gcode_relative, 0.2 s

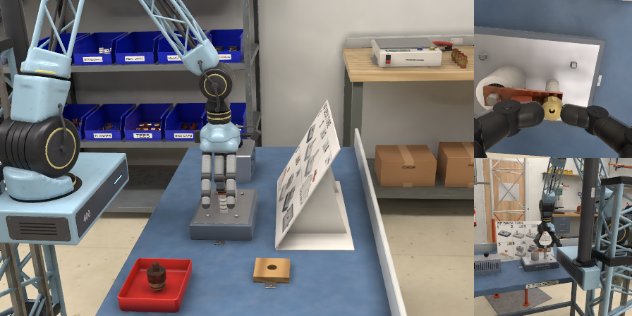R 430 219 922, 0 0 -100, 7 -100 0, 16, tips 0 -21 158, 30 106 171, 0 18 160, -30 106 171. Camera 684 -1120 1520, -15 92 -36, 99 14 -4

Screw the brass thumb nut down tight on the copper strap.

G91 G1 X0.0 Y0.0 Z0.0 A0.5 B-0.2 C-21.6 S1.2
M100 (index) 0.0 -0.9 0.8
M100 (middle) 0.0 -0.9 -0.9
M100 (ring) 0.0 -3.5 1.7
